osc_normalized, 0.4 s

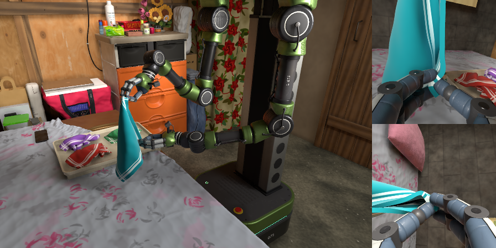R 591 -101 880, 85 50 -17, 15 8 98, 0, tips 0 -6 146, 12 3 147, -12 4 147. L 540 -90 661, 95 -30 -3, -30 -95 0, 0, tips 0 7 145, 12 -4 147, -12 -2 147. Base. Camera 900 842 1192, -48 -77 -41, -85 53 0

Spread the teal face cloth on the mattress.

[-0.008, -0.008, -0.007, 0.148, 0.107, -0.031, 1.00, 0.000, 0.000, 0.000, 0.000, 0.000, 0.000, 0.000, 0.000, 0.000, -0.022, 0.036, 0.004, 0.096, -0.012, -0.017, 1.00, 0.000, 0.000, 0.000, 0.000, 0.000, 0.000, 0.000, 0.000, 0.000, 0.000, 0.000, 0.000]
